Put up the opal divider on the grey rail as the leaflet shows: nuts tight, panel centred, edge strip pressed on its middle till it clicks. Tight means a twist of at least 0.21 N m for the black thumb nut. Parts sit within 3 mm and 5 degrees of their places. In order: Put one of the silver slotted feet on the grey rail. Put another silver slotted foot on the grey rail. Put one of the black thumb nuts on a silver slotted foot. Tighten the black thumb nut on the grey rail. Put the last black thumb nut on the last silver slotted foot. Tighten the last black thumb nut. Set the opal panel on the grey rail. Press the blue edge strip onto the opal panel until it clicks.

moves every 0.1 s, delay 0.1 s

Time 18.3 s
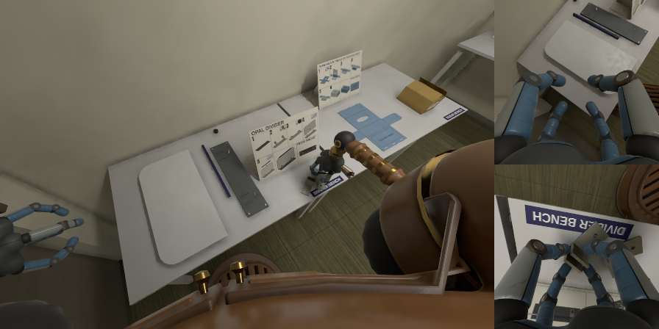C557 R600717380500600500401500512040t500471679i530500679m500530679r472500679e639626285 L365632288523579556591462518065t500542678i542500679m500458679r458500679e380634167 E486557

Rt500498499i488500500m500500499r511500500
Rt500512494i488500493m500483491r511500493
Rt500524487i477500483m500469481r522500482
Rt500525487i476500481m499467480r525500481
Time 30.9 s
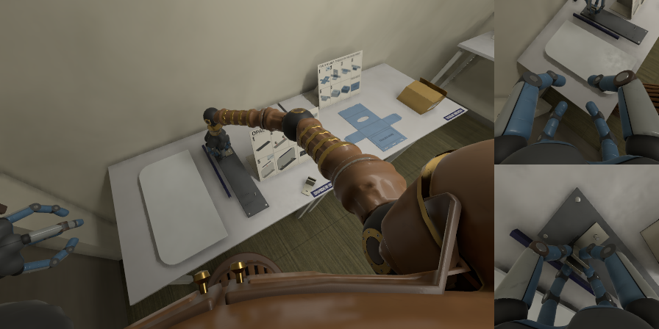C557 R457714416500600502547502412035t500473679i520500677m500528679r481500677e540607362 L366632287523579556591461518065t500542678i542500679m500458679r458500679e382634166 E486557

Rt500499499i501500499m500501499r498500499
Rt500499499i502500499m500501499r498500499
Rt500494499i509500500m500505499r491500500
Rt500488500i516500501m500512500r484500501
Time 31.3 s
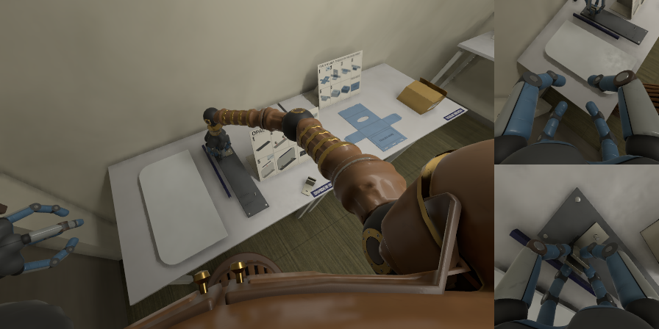C557 R457714416500600502547502412043t500469678i524500677m500532678r476500677e540607362 L366632287523579556591461518065t500542678i542500679m500458679r458500679e382634166 E486557

Rt500491501i514500502m500510501
R502499499t500497501m500504501r491500502
Rr496500501
Rt500501500
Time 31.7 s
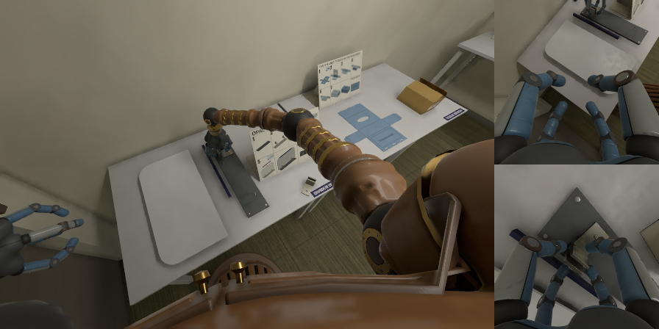C557 R457714416500600502547502412060t500461679i537500678m500540679r463500678e540607362 L366632287523579556591461518065t500542678i542500679m500458679r458500679e382634166 E486557

hold
Ri501500500r499500500
hold
R501498499t500497500i504500500m500503500r496500500
R501495499t500496500
R501489499500501500500t500497500
R503480499500504500500
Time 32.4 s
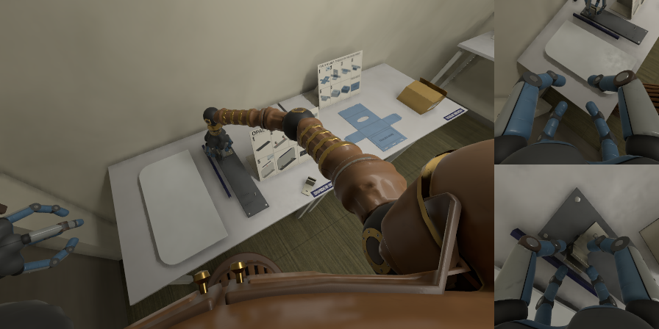C557 R457713416500600502547502412064t500458679i541500679m500542679r459500679e540606362 L366632287523579556591461518065t500542678i542500679m500458679r458500679e382634166 E486557

R507471497500508500500
R511462496500513501500
R514455495499517501500e523481509
R517451495499522500500e524479508
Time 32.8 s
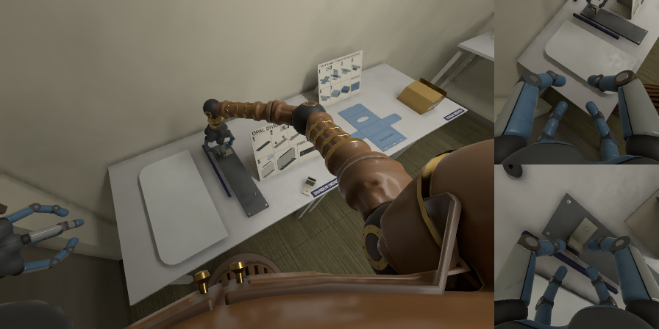C557 R460699414500600503533503406065t500458679i542500679m500542679r458500679e548602365 L366632287523579556590461518065t500542678i542500679m500458679r458500679e382634166 E486557

R519450494499526500500e525481506
R520450492499528500500e524483505
R520450492498529500500e524484503
R520450493498529500500e522484502
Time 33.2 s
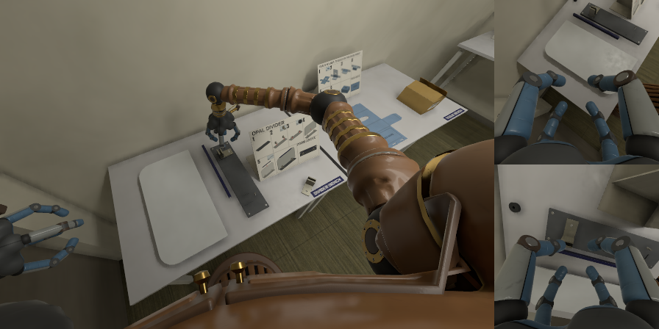C557 R468677412500600503494503400065t500458679i542500679m500542679r458500679e561593367 L366632287523579556590461518065t500542678i542500679m500458679r458500679e382634166 E486557

R521451493499529500500e521482502
R522451493499529500500
R523452492498529500500
R526456491498529500500
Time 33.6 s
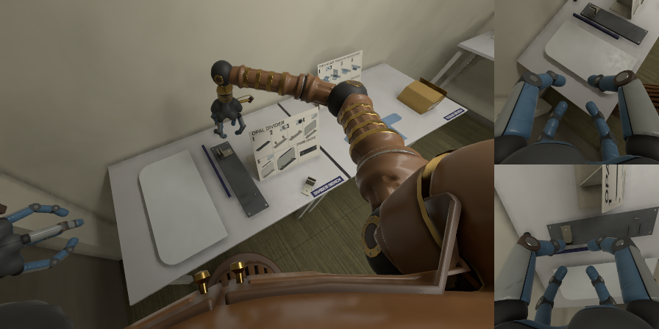C557 R478653408500600502446502416065t500458679i542500679m500542679r458500679e575585368 L366632287523579556590461518065t500542678i542500679m500458679r458500679e382634166 E486557

R529462489499529500500e524488497
R535470487499529500500e529491494
R541476486499529500500e534496490
R546484484498529500500e538502486
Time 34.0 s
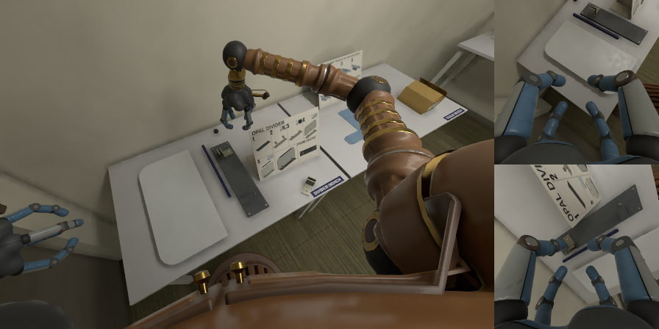C557 R490641404500600502418501442065t500458679i542500679m500542679r458500679e585582366 L366632287523579556590461518065t500542678i542500679m500458679r458500679e382634166 E486557

R549489483498529500500e542500483
R551492482499529500500e546487481
R552494481499529500500e546486478
R552496481498529500500
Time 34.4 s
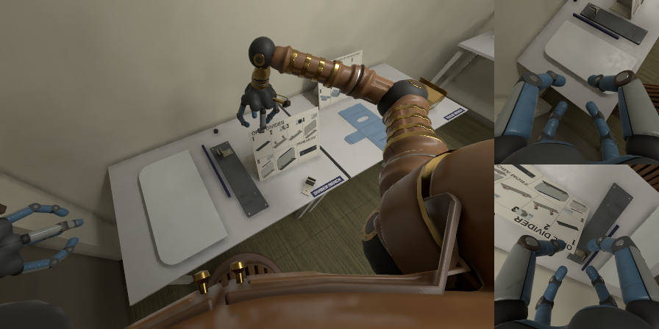C557 R510636396500600502401500483065t500458679i542500679m500542679r458500679e604580358 L365632287523579556591461518065t500542678i542500679m500458679r458500679e381634166 E486557

R551499481498529500500
R551503482499529500500e542494469
R551506482499529500500e542486467
R551507482499529500500e540495463
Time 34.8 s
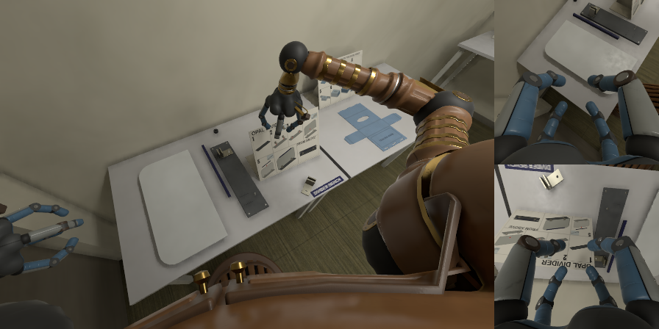C557 R532636388500600502404499527065t500458679i542500679m500542679r458500679e624579345 L365632287523579556591461518065t500542678i542500679m500458679r458500679e381634167 E486557

R549510482498528500500e533507463
R545515483499528500500e529513462
R541521485499529500500e524518463
R535528487499529500500e519520466
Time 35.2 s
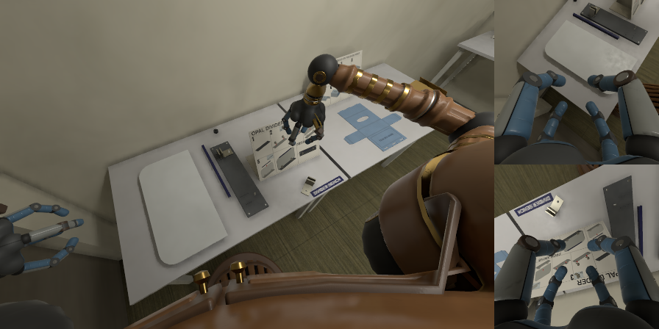C557 R553642381500600501425499566065t500458679i542500679m500542679r458500679e639581327 L365632287523579556591461518065t500542678i542500679m500458679r458500679e381634167 E486557

R530535489499528499500
R525541490500528499500
R522545491500529500500
R520547491500529500500
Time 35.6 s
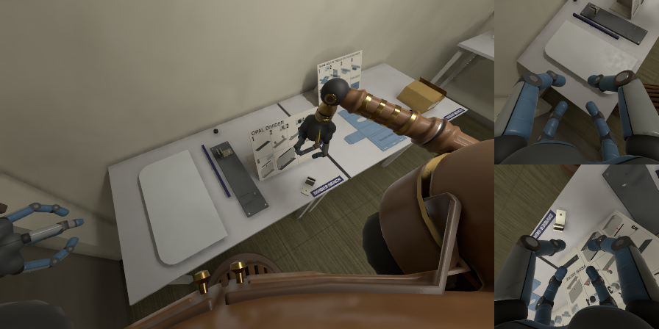C557 R567661376499600500466500594065t500458679i542500679m500542679r458500679e646595309 L365632288523579556591462518065t500542678i542500679m500458679r458500679e380634167 E486557

R520547491500528499500e500531473
R520548492500528499500e499530473
R519547492500528500500e497531472
R518546492500527500500e495531471
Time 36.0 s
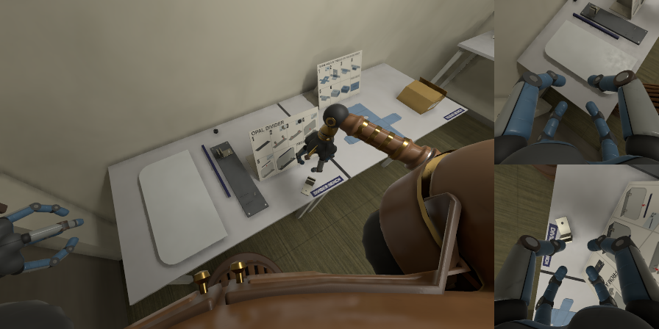C557 R575683373499600499509501600065t500458679i542500679m500542679r458500679e645610297 L365632288523580556591462518065t500542678i542500679m500458679r458500679e380634167 E486557

R518543492501526499500e493529473
R515536493501522499500e493524477
R512528495500517500500
R509519496500511500500
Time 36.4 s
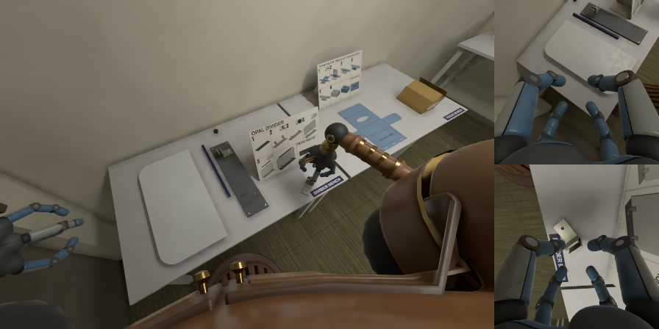C557 R581698371500600499540501592065t500458679i542500679m500542679r458500679e643619288 L365632288523580556591462518065t500542678i542500679m500458679r458500679e380634167 E486557

R505512497501507500500
hold
hold
R500499499500500499500
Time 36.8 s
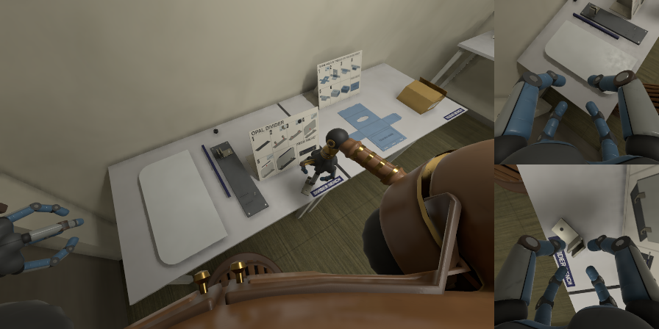C557 R583703370499600500548500588065t500458679i542500679m500542679r458500679e641623284 L365632288523579556591462518065t500542678i542500679m500458679r458500679e380634167 E486557

hold
hold
hold
R500505499t500504500i497500500m500496500r503500500
